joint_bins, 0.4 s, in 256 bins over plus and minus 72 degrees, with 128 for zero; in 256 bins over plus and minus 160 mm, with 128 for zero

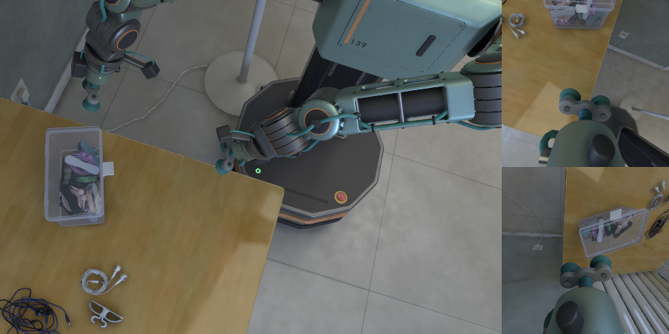R joints 137 -3 -62 121 -40 -7 36, 422 -541 211, 28 -25 -93, 89 42 16, 40. L joints 123 -19 58 86 19 -17 128, 440 -258 164, 5 -50 -86, -99 -11 0, 40. Torso joints 597. Camera 828 -226 1075, -39 3 -92, -27 95 14

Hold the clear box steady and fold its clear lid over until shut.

done
